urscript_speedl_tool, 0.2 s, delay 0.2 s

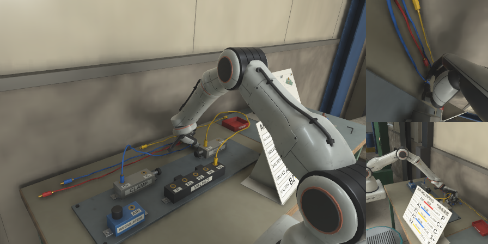R 86 623 1106, 56 75 36, -54 0 84, 0, tips 21 50 154, 27 80 155, 8 57 91, -15 61 79, -31 60 72. Base. Camera 627, 2 42 91, 100 -5 0

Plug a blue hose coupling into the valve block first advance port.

speedl(in_tool([-0.127, 0.006, -0.160, 0.13, 0.03, 0.04]), a=5)
rq_move(255)
set_thumb([0.000, 0.000, 0.000])
set_index([0.000, 0.000, 0.000])
set_middle([0.000, 0.000, 0.000])
set_ring([0.000, 0.000, 0.000])
set_little([0.000, 0.000, 0.000])
set_base([0.000, 0.000, 0.00])
